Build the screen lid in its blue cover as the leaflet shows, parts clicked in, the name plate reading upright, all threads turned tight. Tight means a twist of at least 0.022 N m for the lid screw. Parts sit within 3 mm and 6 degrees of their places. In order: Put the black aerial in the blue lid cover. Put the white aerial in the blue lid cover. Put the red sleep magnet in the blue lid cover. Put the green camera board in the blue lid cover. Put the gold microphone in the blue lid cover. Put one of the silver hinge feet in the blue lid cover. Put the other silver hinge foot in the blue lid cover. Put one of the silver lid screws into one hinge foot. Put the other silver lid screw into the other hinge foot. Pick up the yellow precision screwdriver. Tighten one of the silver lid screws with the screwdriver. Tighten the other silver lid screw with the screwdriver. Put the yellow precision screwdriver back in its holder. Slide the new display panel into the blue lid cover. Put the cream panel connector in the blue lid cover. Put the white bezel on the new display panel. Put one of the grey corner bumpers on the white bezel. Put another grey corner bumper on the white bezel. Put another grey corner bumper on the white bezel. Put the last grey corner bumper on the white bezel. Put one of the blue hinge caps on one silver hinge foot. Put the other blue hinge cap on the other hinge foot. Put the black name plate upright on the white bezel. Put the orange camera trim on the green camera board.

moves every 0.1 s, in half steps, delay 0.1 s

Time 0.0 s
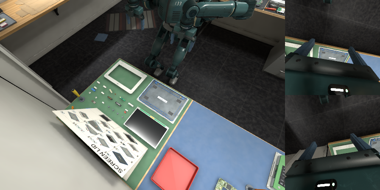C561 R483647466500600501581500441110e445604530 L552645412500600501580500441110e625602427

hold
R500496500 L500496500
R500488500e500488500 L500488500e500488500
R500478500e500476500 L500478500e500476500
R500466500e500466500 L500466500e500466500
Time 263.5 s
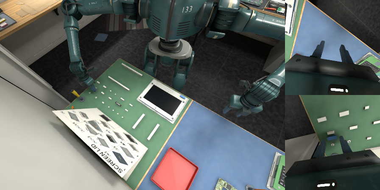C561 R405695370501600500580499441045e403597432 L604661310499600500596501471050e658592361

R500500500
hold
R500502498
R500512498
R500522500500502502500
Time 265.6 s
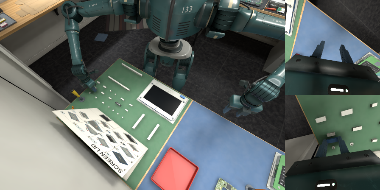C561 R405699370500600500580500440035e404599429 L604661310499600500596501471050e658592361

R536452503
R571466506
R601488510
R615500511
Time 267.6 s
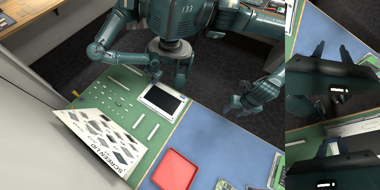C561 R513693381500600501581500441035e438620376 L604661310499600500596501471050e658592361

R534508503
R516506503
hold
R500500500
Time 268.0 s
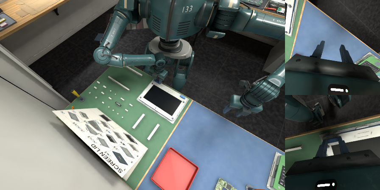C561 R519694381500600501581500441035e445624373 L604661310499600500596501471050e658592361

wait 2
R500502498
R500504498
R500506498
R500506500
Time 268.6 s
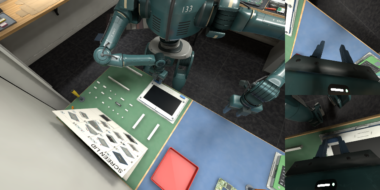C561 R519695381501600501581500441035e445624373 L604661310499600500596501471050e658592361

hold
R500504500
R500508500
R500510500
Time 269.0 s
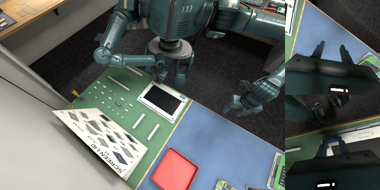C561 R519696381500600501581500441035e445625373 L604661310499600500596501471050e658592361

R500514500
R500518500
hold
hold
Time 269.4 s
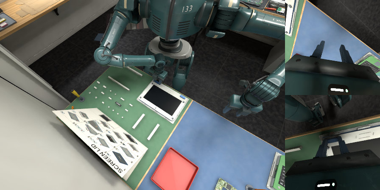C561 R519696381500600501581500441035e446625373 L604661310499600500596501471050e658592361

R500512500
R500506500
R500502500
R500498500500500500510
R500496500500500500505
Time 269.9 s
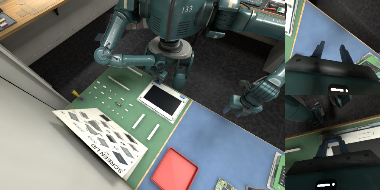C561 R519696381500600501581500441035e445625373 L604661310499600500596501471050e658592361

hold
hold
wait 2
R500492500
R496484496
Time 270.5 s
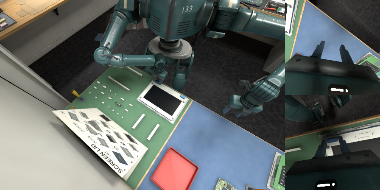C561 R519696381500600501581500441040e445625373 L604661310499600500596501471050e658592361

R472486482
R443494467500500500517
R420498452
R407496443
